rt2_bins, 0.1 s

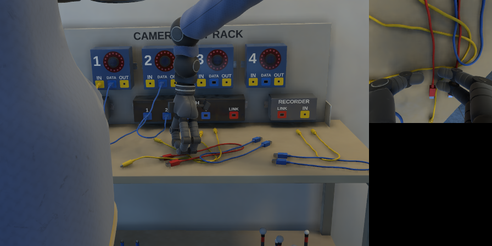R 727 -342 814, -10 9 -99, -95 -30 7, 26, tips 0 -25 158, 15 24 160, -15 23 160. Camera -501 -284 1294, 95 -5 -30, -6 -100 -3

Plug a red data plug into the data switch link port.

0 128 128 126 128 128 128 211 128 128 128 128 128 128 128 128 128
